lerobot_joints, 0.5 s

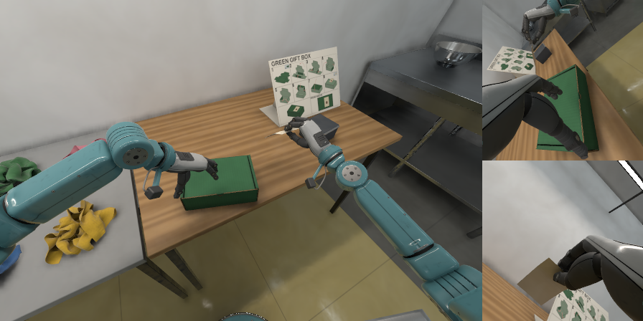R joints 16 34 -15 102 94 -2 -59, 602 -233 981, 82 31 -47, 44 18 88, 0, tips 15 42 123, 20 53 124, 5 52 125. L joints 63 34 -63 108 61 -69 1, 478 66 921, 3 6 -100, -47 88 4, 96, tips 15 12 123, 21 -106 124, 4 -107 125. Torso joints 304. Base. Head -8 47. Camera 148 -11 1359, 67 -10 -73, -15 -99 0
{"right_j1.pos": 16.5, "right_j2.pos": 34.1, "right_j3.pos": -15.2, "right_j4.pos": 101.6, "right_j5.pos": 93.8, "right_j6.pos": -2.4, "right_j7.pos": -58.6, "right_grip.pos": 0, "right_thumb_x.pos": 15.0, "right_thumb_y.pos": 41.7, "right_thumb_z.pos": 123.3, "right_index_x.pos": 20.4, "right_index_y.pos": 52.9, "right_index_z.pos": 124.3, "right_middle_x.pos": 4.6, "right_middle_y.pos": 52.2, "right_middle_z.pos": 125.0, "left_j1.pos": 63.3, "left_j2.pos": 33.7, "left_j3.pos": -62.6, "left_j4.pos": 107.7, "left_j5.pos": 60.8, "left_j6.pos": -69.5, "left_j7.pos": 1.3, "left_grip.pos": 100, "left_thumb_x.pos": 14.8, "left_thumb_y.pos": 12.1, "left_thumb_z.pos": 122.6, "left_index_x.pos": 21.0, "left_index_y.pos": -106.3, "left_index_z.pos": 123.9, "left_middle_x.pos": 4.2, "left_middle_y.pos": -106.5, "left_middle_z.pos": 125.2, "t1.pos": 304.3, "forward.pos": 0.0, "left.pos": 0.0, "turn_left.pos": 0.0, "pan.pos": -8.5, "tilt.pos": 47.0}

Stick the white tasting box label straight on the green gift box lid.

{"right_j1.pos": 23.3, "right_j2.pos": 40.0, "right_j3.pos": -36.5, "right_j4.pos": 106.2, "right_j5.pos": 115.0, "right_j6.pos": 22.2, "right_j7.pos": -77.6, "right_grip.pos": 0, "right_thumb_x.pos": 16.5, "right_thumb_y.pos": 50.8, "right_thumb_z.pos": 119.8, "right_index_x.pos": 20.1, "right_index_y.pos": 46.6, "right_index_z.pos": 121.7, "right_middle_x.pos": 4.5, "right_middle_y.pos": 48.5, "right_middle_z.pos": 122.6, "left_j1.pos": 68.1, "left_j2.pos": 30.0, "left_j3.pos": -62.1, "left_j4.pos": 90.1, "left_j5.pos": 72.8, "left_j6.pos": -70.2, "left_j7.pos": -19.3, "left_grip.pos": 100, "left_thumb_x.pos": 14.8, "left_thumb_y.pos": 12.0, "left_thumb_z.pos": 122.6, "left_index_x.pos": 20.9, "left_index_y.pos": -105.5, "left_index_z.pos": 123.6, "left_middle_x.pos": 4.3, "left_middle_y.pos": -106.8, "left_middle_z.pos": 125.2, "t1.pos": 305.0, "forward.pos": 0.0, "left.pos": 0.0, "turn_left.pos": 0.0, "pan.pos": -8.4, "tilt.pos": 47.0}
